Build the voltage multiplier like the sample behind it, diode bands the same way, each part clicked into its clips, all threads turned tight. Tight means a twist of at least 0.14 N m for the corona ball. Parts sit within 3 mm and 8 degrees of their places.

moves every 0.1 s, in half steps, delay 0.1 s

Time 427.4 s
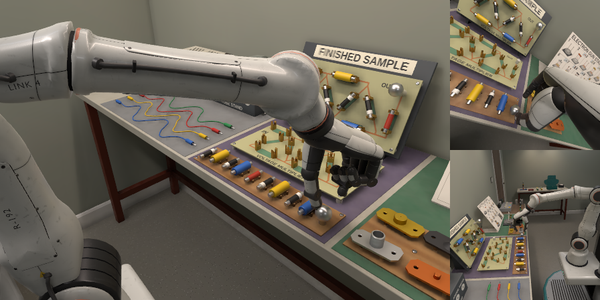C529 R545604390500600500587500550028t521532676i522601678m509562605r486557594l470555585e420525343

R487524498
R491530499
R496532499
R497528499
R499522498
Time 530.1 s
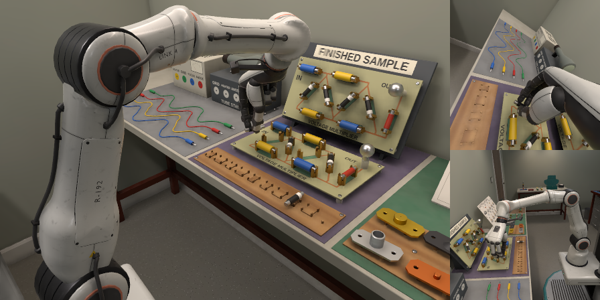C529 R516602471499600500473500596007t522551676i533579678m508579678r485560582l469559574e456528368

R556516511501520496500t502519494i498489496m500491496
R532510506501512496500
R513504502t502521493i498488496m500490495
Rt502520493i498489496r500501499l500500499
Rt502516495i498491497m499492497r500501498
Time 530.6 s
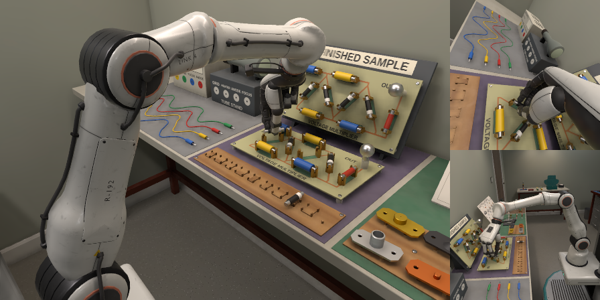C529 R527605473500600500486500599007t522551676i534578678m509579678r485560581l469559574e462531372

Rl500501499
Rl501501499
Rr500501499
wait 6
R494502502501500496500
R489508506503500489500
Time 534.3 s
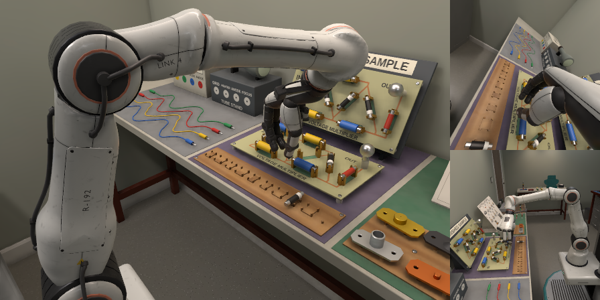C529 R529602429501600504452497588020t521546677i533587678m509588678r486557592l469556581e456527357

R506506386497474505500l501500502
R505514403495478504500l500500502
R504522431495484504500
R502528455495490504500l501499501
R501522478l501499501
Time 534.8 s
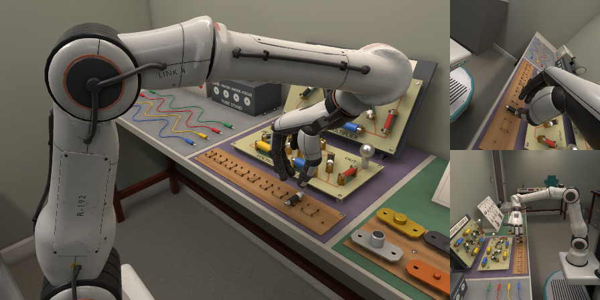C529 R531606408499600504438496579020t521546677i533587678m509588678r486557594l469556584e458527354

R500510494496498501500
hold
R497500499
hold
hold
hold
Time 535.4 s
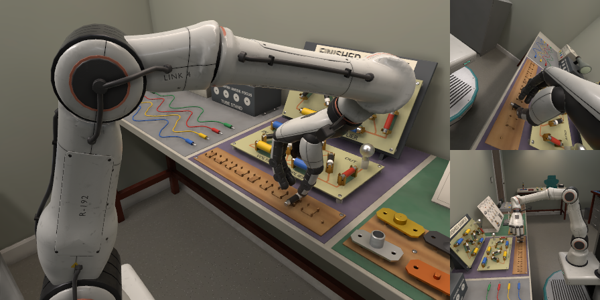C529 R531608406498600502437497578020t521546677i533587678m509588678r486557594l470555585e460527354

R498506501
R499516503
R499522503
R498526501
R497526499
R497522499
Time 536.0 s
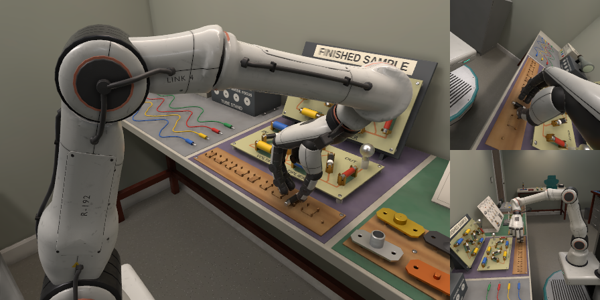C529 R530614407498600502437497578020t521546677i533587678m509588678r486557594l470555585e461528355

R497514499
R499508498
R499508498m500501501
Ri501502501
Rm500503502
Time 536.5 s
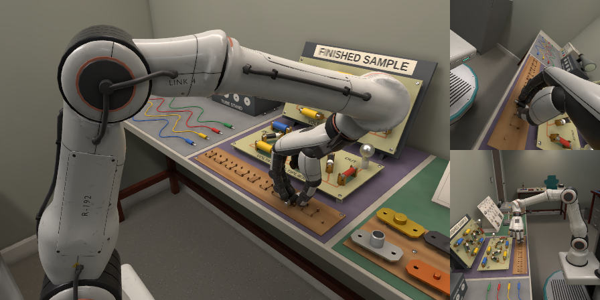C529 R531616407498600502437497578018t521546677i533585678m509585677r486557594l470555585e461528355

Ri501503501
Rt500503500i500500501m500500502
Rt500505500i500497500m500497501
Rt500505500i500496500m500496501
Rt500505500i500495500m500501500
Rt500501500i501500500m500499500
Rt501507498i499498499m500497499r500500498l500500499
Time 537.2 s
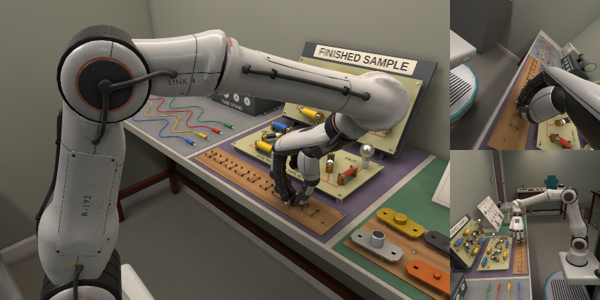C529 R530616407498600502437497578012t521549677i534582678m509583678r486557594l470555585e461528355

Rr500500497l500501497
R499500498t501508498i499496499m500496499r500500496
R499494498l500501498
R499484498
R500474500
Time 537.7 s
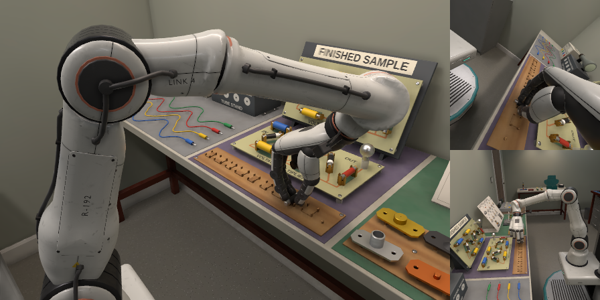C529 R530615407498600502437497578009t521551677i533582678m509582678r486557590l470556581e461528355

R503462509500502500500t500507498m499496498r500501498l501500499
R508456523500508500500t500508498i499496499m499495498l501500498
R517456543500516500500t500509497i499495498r500501497
R527460563499524498500t501511497m500494498l500500498
R534470581499530498500
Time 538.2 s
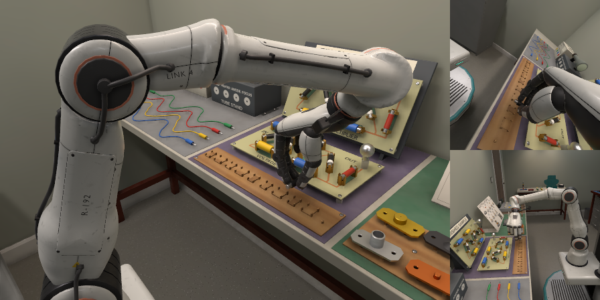C529 R533605414498600502444498583009t521552677i533581678m509581678r486558587l470557579e461528356

R537480591499534498500t501513496i499494498m500493497r500500498
R540490594501536497500
R539498592501536496500t501514495i499493498m499492496r499501498l500501498
R534508583503532495500t501515495
R529516573503528495500
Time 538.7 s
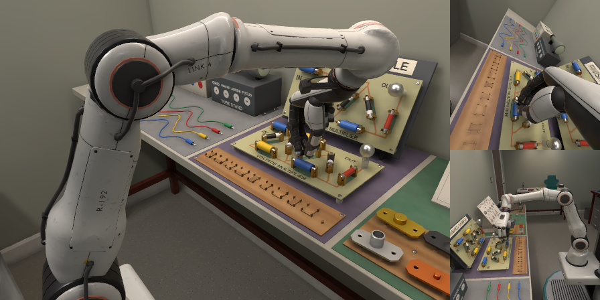C529 R544602439498600499473501596008t521552676i533581678m509581678r486559585l469557577e467531364

R521516550503520497500t501517494i499492497m499491496r500501498l501500499
R512510530503512497500
R506504511t501519494i498491497l501501499
R501502502
Rt502521493i498490497m500489495r500501498l500501499
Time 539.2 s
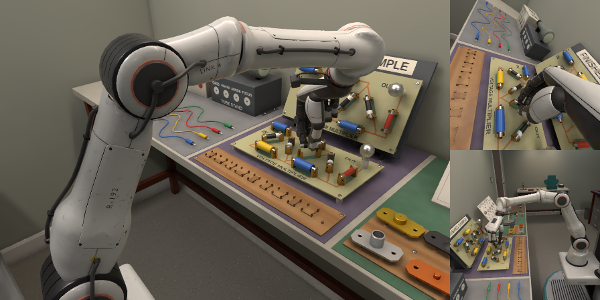C529 R548605449499600499485501599007t521552676i533581678m509581678r486560583l469558575e469532366

hold
Rt502522492i498489496r500501498l500500498
Rt502523492m499488495
hold
hold
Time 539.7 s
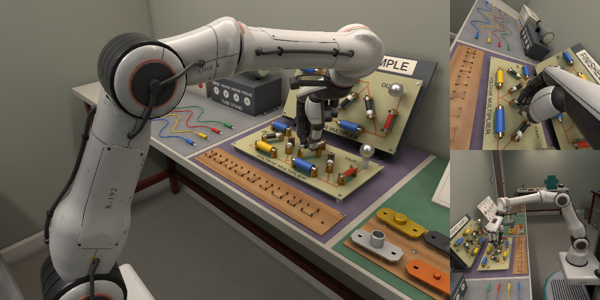C529 R548605449500600500485500599007t521552676i533580678m510581678r486561581l469559573e468532366

R497504503502500493500t502524491m499488494r499501499
R496510506503500489500
R495514504502500487500
R497514499503500489500
R495510497
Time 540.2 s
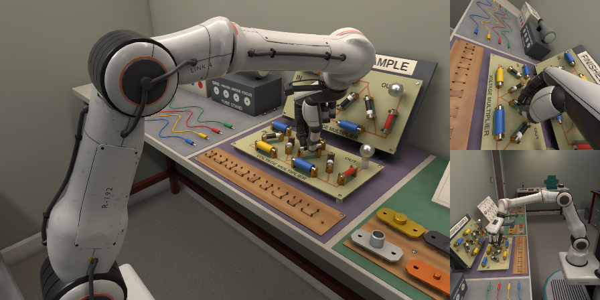C529 R548608450507600501486500599007t521553676i533580678m510581678r485561580l469559573e464530364

R493508498
R495510497499500504500
R497514497499500509500
R499520498497498511500
R499524498497498511500
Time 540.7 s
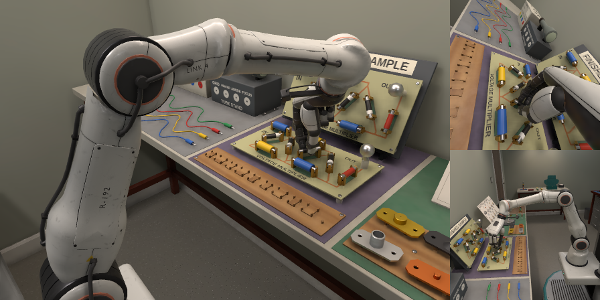C529 R547610450506600502486499599007t521553676i533580678m510581678r485561580l469559573e465531365

R499522498497500509500
hold
hold
R497508497t502518494i499492497m499491496r500500499
R497500497t501506498i500497499m499497499
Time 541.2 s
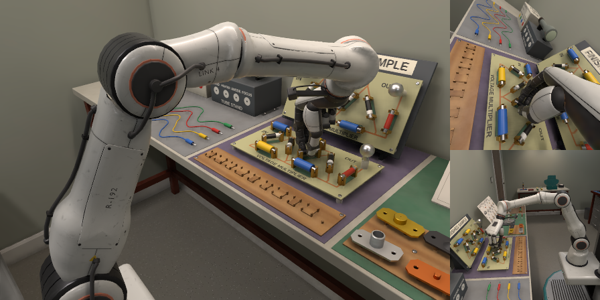C529 R547611450500600500485500599007t521552676i533580678m510580677r485561580l469559573e469532366

R497496497t500499500i500501500m500501500r500501500
R497492497t500499500r500500501
R497478497t500498500i500502500m500501500r499500500
R497464497t500498500i500502500m500502500r500500499
R491450492t500494500i500505500m500506500r500499502l500499502
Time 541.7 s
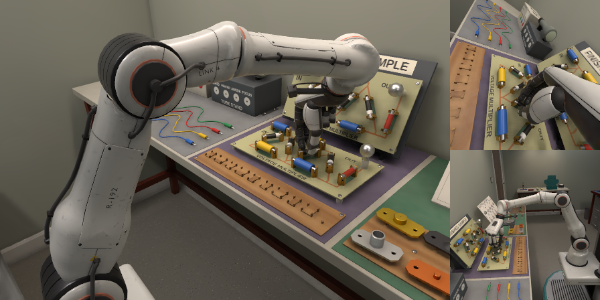C529 R547608450500600500485500599011t520550676i533583678m509582678r485561580l469559573e468532366

R480444484t501490500i500511500m500511500r501497505l501498505
R459438467t501488500i500512500m500512500r501495506
R442436454r500496506l502497505
R428434442r500498505l501498504
R420438436l501498504
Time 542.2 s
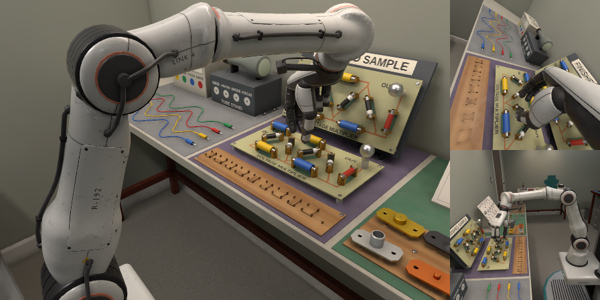C529 R539594443500600500485500599038t521537676i533596678m510596678r486556587l469556579e459528360

R414448434r500500503l501500503
R414460434499500503500m499500500
R425474441r500501502l500501502
R435482450r500501502
R454492463497500503500
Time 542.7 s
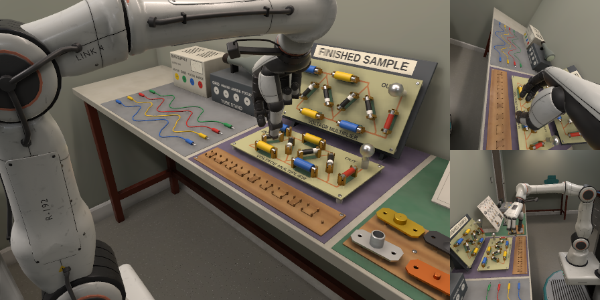C529 R516581424501600501486499599040t521536676i533597678m509597678r486556592l470555584e431523345

R471498476
R488500489
R497500497
hold
hold
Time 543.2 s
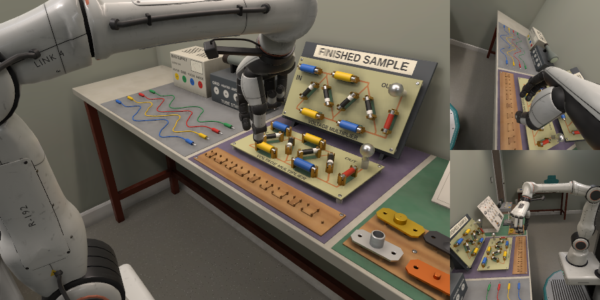C529 R510580420500600500486500599040t521536676i533597678m509597678r486557593l470555584e427524344

hold
hold
R500500500
R502500499
hold
hold
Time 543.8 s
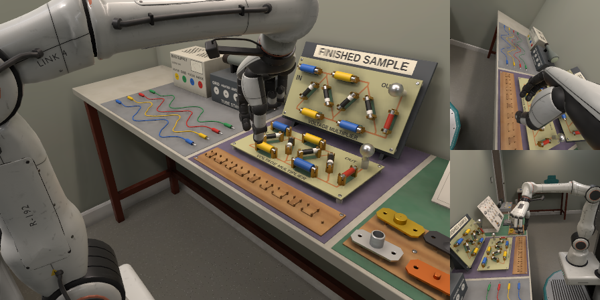C529 R510580420500600500486500599040t521536676i533597678m509597678r486557593l470555584e428524344

hold
hold
hold
hold
hold
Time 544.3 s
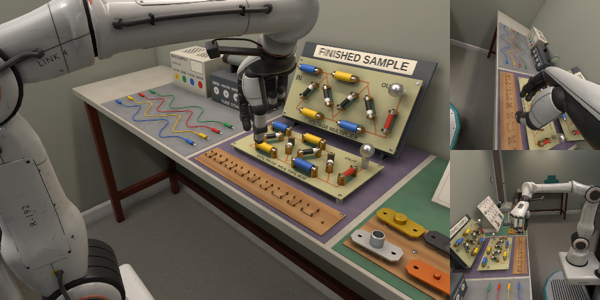C529 R510580420500600500486500599040t521536676i533597678m509597678r486557593l470555584e428524344

hold
hold
hold
hold
hold
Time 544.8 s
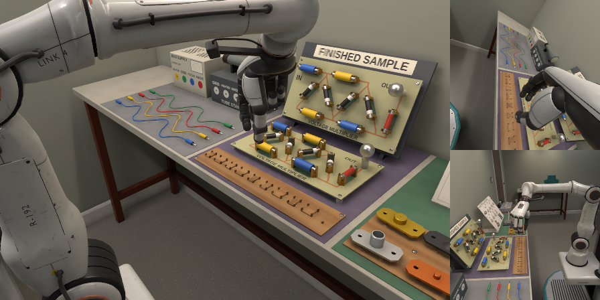C529 R510580420500600500486500599040t521536676i533597678m509597678r486557593l470555584e428524344

done
